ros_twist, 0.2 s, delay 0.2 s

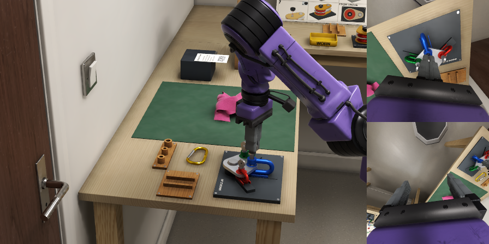R 345 -99 352, 0 0 -100, 0 100 0, 94. L 420 244 95, 0 0 -100, -40 92 0, 4. Camera -700 1032 839, 79 -42 -45, -47 -88 0

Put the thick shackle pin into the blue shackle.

right_twist: {linear: {x: 0.000, y: 0.000, z: 0.000}, angular: {x: 0.00, y: 0.00, z: 0.00}}
right_gripper: {position: 0.094}
left_twist: {linear: {x: 0.002, y: -0.002, z: -0.019}, angular: {x: 0.00, y: 0.00, z: 0.00}}
left_gripper: {position: 0.000}
